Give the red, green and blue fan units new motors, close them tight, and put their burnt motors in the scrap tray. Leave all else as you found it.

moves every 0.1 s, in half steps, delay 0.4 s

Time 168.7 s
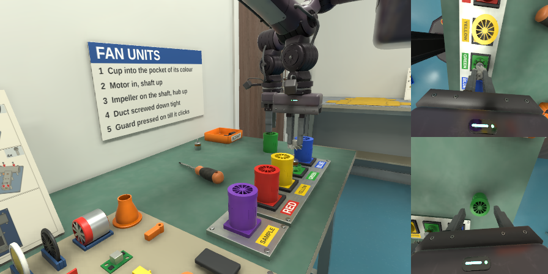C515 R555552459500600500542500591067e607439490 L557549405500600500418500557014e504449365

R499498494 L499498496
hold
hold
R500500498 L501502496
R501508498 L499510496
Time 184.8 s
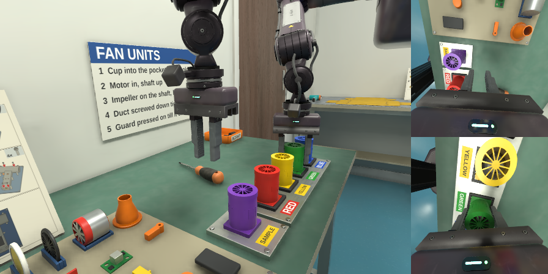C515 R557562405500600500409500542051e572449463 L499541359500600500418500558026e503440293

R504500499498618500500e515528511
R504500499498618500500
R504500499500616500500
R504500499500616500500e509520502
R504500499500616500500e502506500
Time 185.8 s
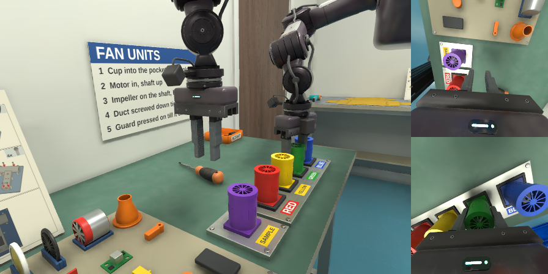C515 R557563405500600500589500545051e580466469 L499540359500600500418500558026e503441292

R502500500500618500500e500502500
R502500500500618500500e500500500
R502500500500616500500e500500500
R502500500500608500510
R502500501500568500509
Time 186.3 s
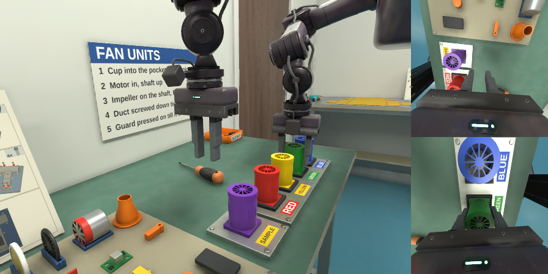C515 R557563405500600500579500439051e580466469 L499541359500600500418500558026e503441292

R502500501500524500500
hold
R502498500
hold
hold
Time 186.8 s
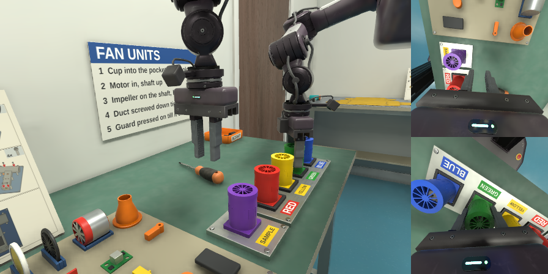C515 R557563405500600500496500400054e581469469 L499541359500600500418500558026e503441292

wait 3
R502500501500450500500e492482500
R502500501500400500500
R502498500498386500500
R503498497498384500500e484466492
R504498499500382502500
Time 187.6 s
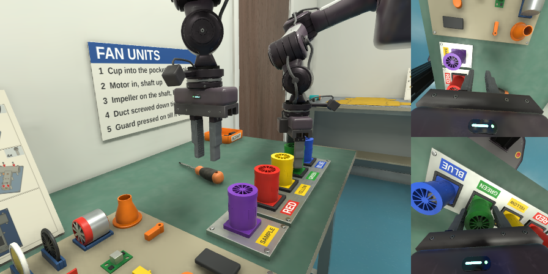C515 R557563405500600500500500400060e581469469 L499541359500600500418500558026e503441292

R502498501500382502500e483464488
R502498501500384500500
R502498500500384500500e481462482
R502500500500382500500
R502500501500382500500
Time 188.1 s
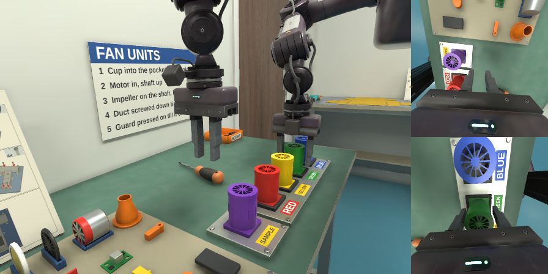C515 R557563405500600500589500455060e577460468 L499541359500600500418500558026e503441292

R504498499500384500500e485460479
R504498499500384500500
R502498501500384500500e482456469
R502500501500384500500e489474480
R502500500498382500500e496486491
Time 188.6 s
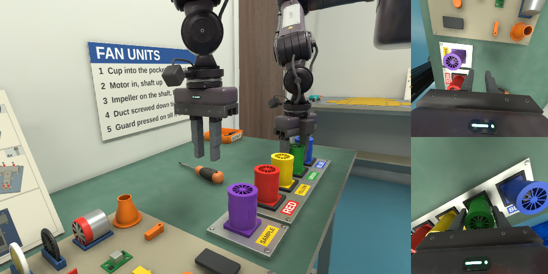C515 R557563405500600500580500561060e572450463 L499541359500600500418500558026e503441292

R502498500498384500500e495484489
R502498501500384500500e496488491
R502500501500384500500e500500500
R502500500500382500500e500496498
R502498500500382500500e500494498
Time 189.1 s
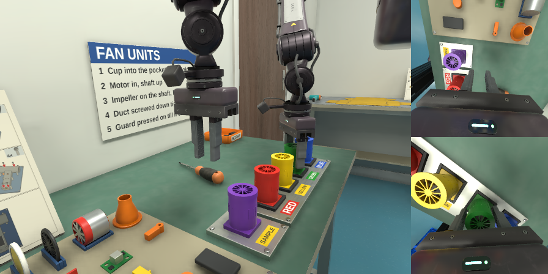C515 R557563405500600500480500598060e569441457 L499541359500600500418500558026e503441292

R502498500500382500500e501502504
R502498500500384500500e500498502
R504500501498384500500e500496498
R504500501500382500500
R502498500500382500500
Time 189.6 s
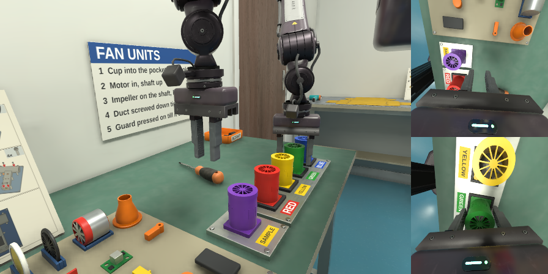C515 R557563405500600500403500525060e568439455 L499540359500600500418500558026e503441292

R502498500500392500486
R502498501500434500500
R502500501500476500500
hold
hold
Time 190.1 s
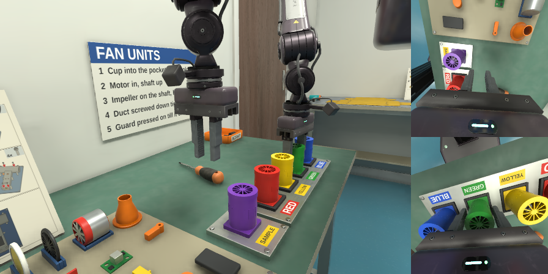C515 R557563405500600500435500424060e566435451 L499541359500600500418500558026e503441292

hold
hold
R502498500500502500494
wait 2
R502498500500550502500
R502498500500600502500e516546552
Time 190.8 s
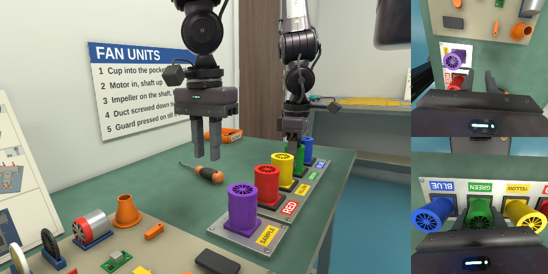C515 R557563405500600500451500413051e566433448 L499541359500600500418500558026e503441292

R502500500498614500500e523564562
R502500500498616500500
R502500501500618500500
R504500499500618500500
R504498499500616500500
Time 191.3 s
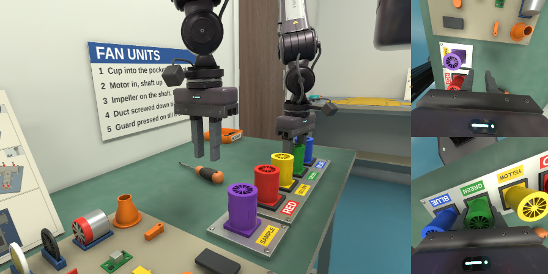C515 R557563405500600501416500446051e567437453 L499541359500600500418500558026e503441292

R504500499500616500500
R504500499500616500500
R504498501500618500500
R504500499500616500500
R504500499500616500500e515530511
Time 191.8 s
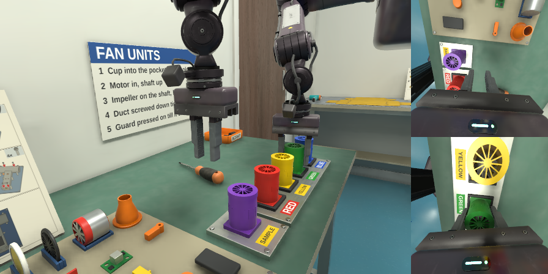C515 R557563405500600500415500552051e573450464 L499541359500600500418500558026e503441292

R504500499500618500500e507516504
R504500499500618500500
R504500499500616500500
R504500499500616500500
R502500500500616500500e509518502
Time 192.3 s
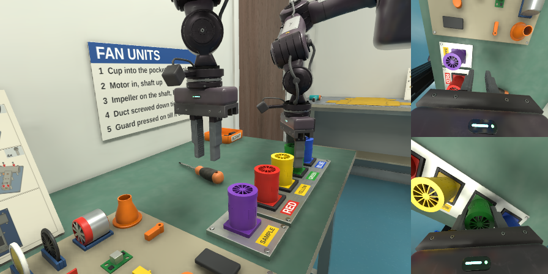C515 R557563405500600500510500600051e577461468 L499540359500600500418500558026e503441292

R502500500500618500500e498496499
R504500499500618500500e498498499
R504500499500618500500e498498499
R504500499500618500500e500502500
R504500499500616500500e498498499
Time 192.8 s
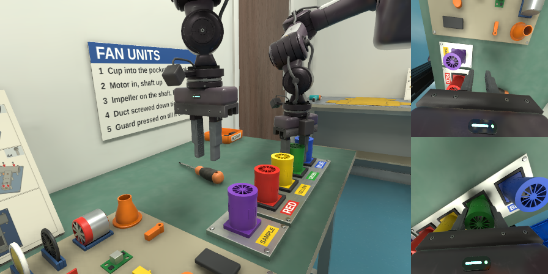C515 R557563405500600500594500535051e581467469 L499540360500600500418500558026e503441292

R504500499500616498500e502506500
R504500499500616498500e500500502
R504500499500618500500e500502500
R504500499500610500510
R504500499498568500509
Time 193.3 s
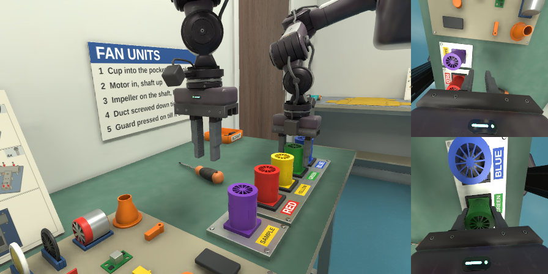C515 R557563405499600500572501431051e580467469 L499541359500600500418500558026e503441292

hold
R504498499500504498500
hold
hold
R500500502
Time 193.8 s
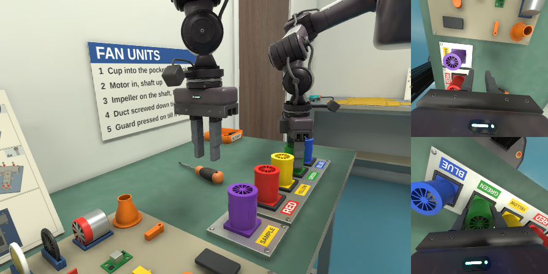C515 R557563405499600500495500400051e582470470 L499541359500600500418500558026e503441292

hold
hold
hold
R504498499500478502500
R504498499500452502500
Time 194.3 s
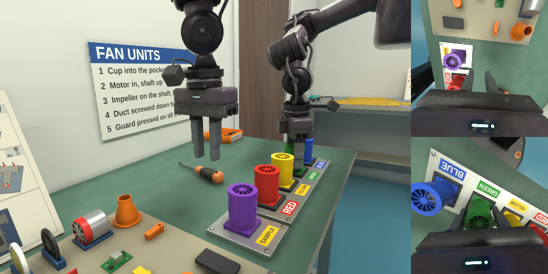C515 R557563405501600500494500400060e582470469 L499541359500600500418500558026e503441292

R502500501500426500500e489476498
R502500501500408500500
R502498500500400500500
R502498500498398500500e486470495
R502500501493396504500
R502502501485396508500e513470521
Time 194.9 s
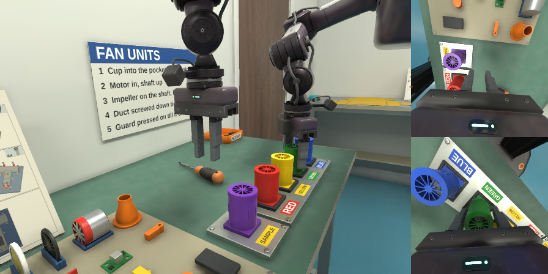C515 R558563405500600500528500404060e580467469 L499540359500600500418500558026e503441292

R504502501481398507500
R504502501480398503500e510470516
R502502500479398499500
R500502500480396494500
R502502500481396490500e465476465
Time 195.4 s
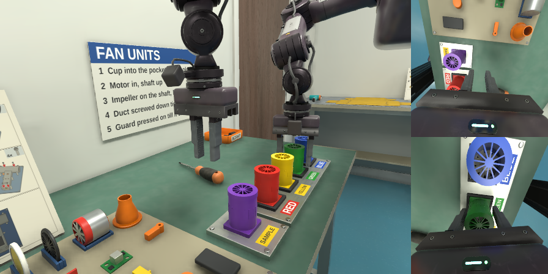C515 R557564405499600494595499469060e579459471 L499541359500600500418500558026e503441292

R502502500483402488500
R502500500487420489500
R502500501494442491483
R504500501497470497500 L504498501
hold
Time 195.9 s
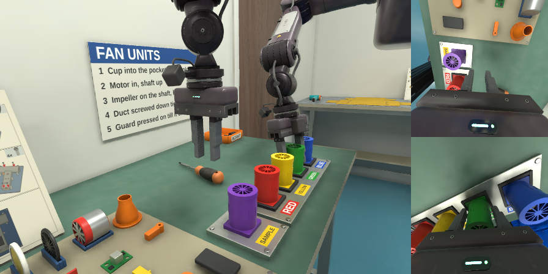C515 R558565405516597481578499562060e577452469 L499540359500600500418500558026e503441292

R502498501500500500500
R502498501500500500500
R502500500
hold
R502500500500500500492
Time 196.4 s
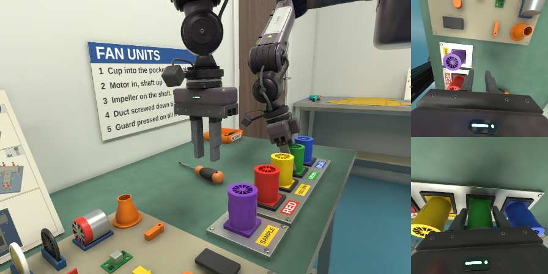C515 R558565405531594485543500590060e570449460 L499541359500600500418500558026e503441292

hold
hold
R502500500500532500500e518508524
R502500500500568500500
R504500501500592502500
